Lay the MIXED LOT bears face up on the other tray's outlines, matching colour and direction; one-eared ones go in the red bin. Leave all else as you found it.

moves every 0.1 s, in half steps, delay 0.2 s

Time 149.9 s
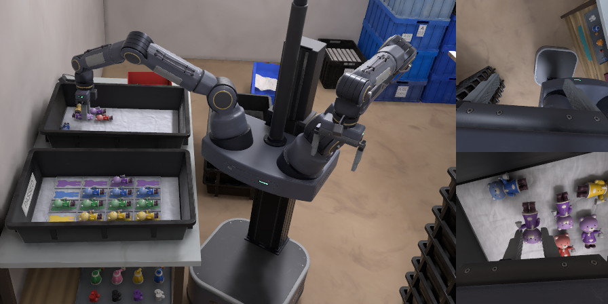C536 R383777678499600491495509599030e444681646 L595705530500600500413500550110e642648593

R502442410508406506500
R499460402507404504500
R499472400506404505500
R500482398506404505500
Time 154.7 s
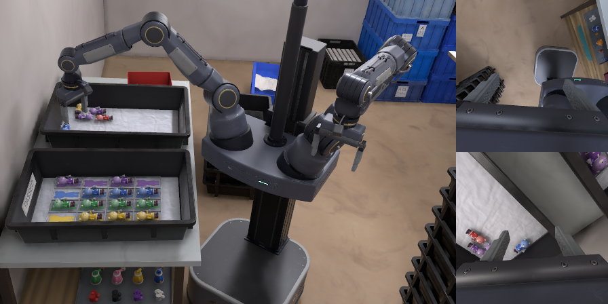C536 R386755645499600505438503422078e457664643 L595705530500600500413500550110e642648593

R509510639497546503500
R508520638496546501500e480526537
R509530633498546501500
R508544629498546501500
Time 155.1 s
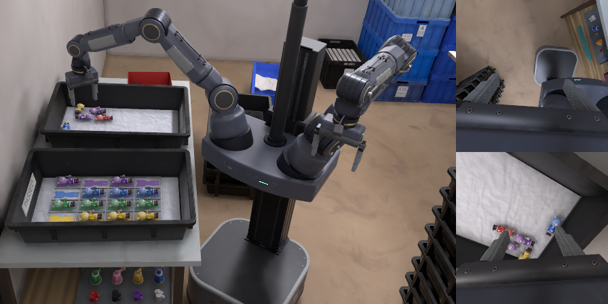C536 R387757674499600502415501447078e455667652 L595705530500600500413500550110e642648593

R508560615498540501500
R507576592498530501500
R505582563498518501500
R504568534501510502500
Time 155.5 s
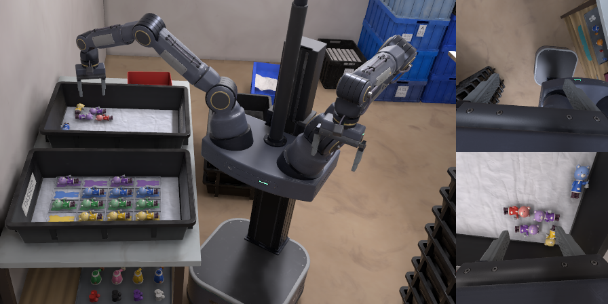C536 R388768700500600501403500476078e447679663 L595705530500600500413500550110e642648593

R504550513
R502524501
hold
hold
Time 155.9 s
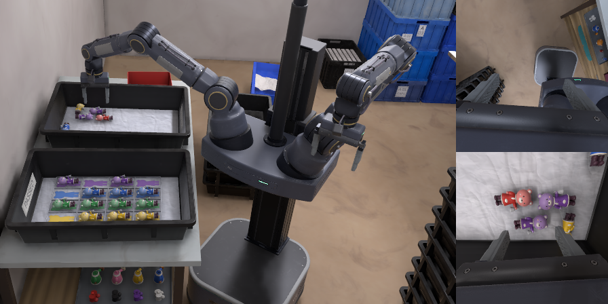C536 R388782707500600500402500482078e444686666 L595705530500600500413500550110e642648593

hold
R504522499500498500500
R505544496499496498500
R503548497
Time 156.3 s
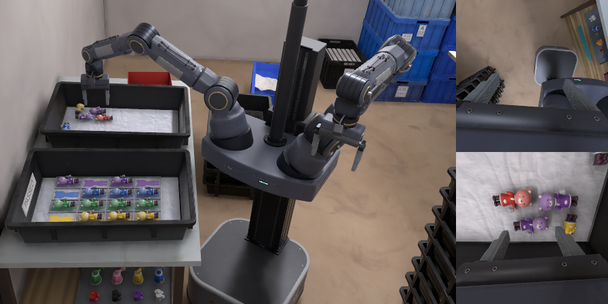C536 R388784707499600500402499482078e444687666 L595705530500600500413500550110e642648593

R500536500500498500487
R502520499
hold
hold
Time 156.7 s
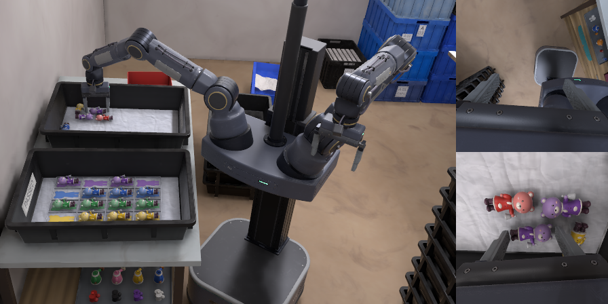C536 R389792706501600500402501480074e442692667 L595705530500600500413500550110e642648593

R502494501
R502482501
R502462499501502502492
R506434492
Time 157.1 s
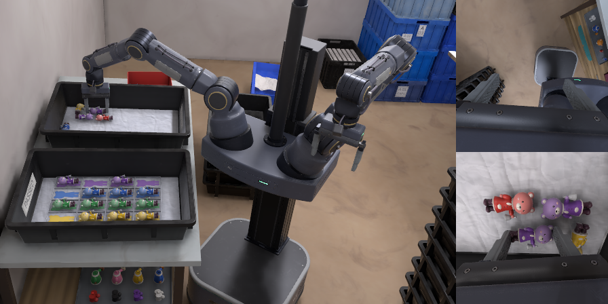C536 R389791706500600500402500480070e442691667 L595705530500600500413500550110e642648593

R512414484500500500500e522444477
R526402461
R541406435
R555420412499502498500
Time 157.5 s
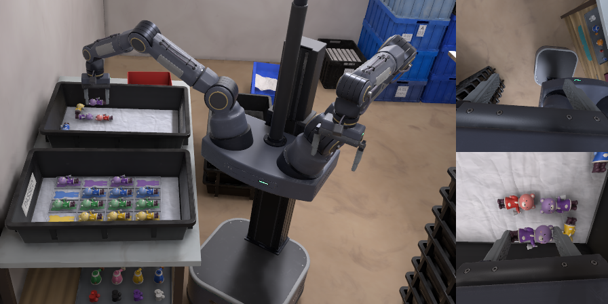C536 R391775702500600500402500480070e447679662 L595705530500600500413500550110e642648593

R564440401
R569460396499502498500
R568472394500502500500
R571478389500502500500
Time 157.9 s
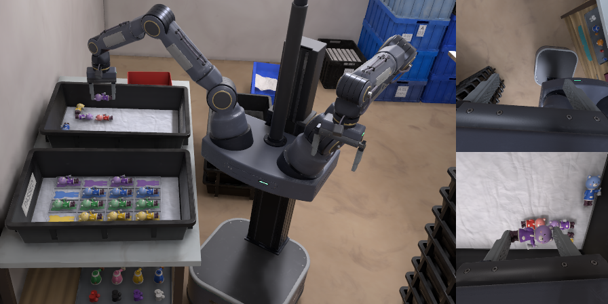C536 R403762683500600500402500482070e462660654 L595705530500600500413500550110e642648593

R569484389
R571490389499502498500
R569496391499504498500
R571498389
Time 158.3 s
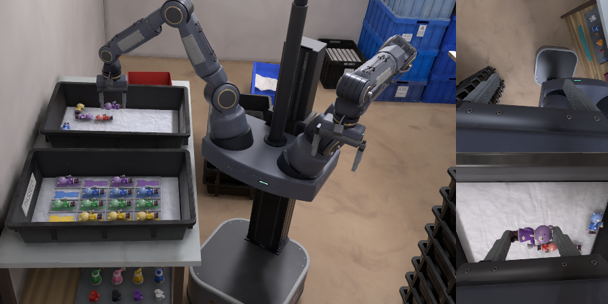C536 R418759659500600500401500483070e477649652 L596705530500600500413500550110e642648593

R569498389500502500500
R570498387
R571498389498504501500
R571500389
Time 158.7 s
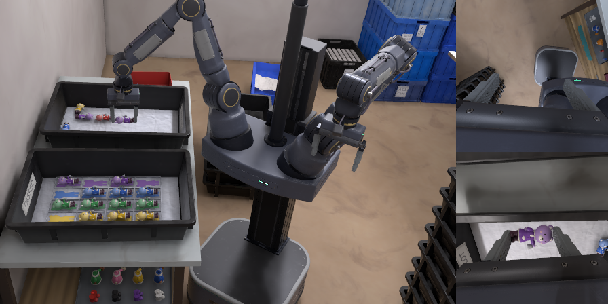C536 R432758636500600501401500485070e486646654 L596705530500600500413500550110e642648593

R569500391
R567502392499502498500
R565510397499504498500
R552542417
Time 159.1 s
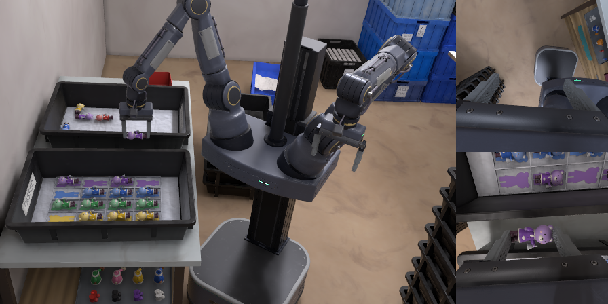C536 R447759612499600500401500486070e486645652 L596705530500600500413500550110e642648593

R542576437
R524594463
R513594481
R505574494500502500500
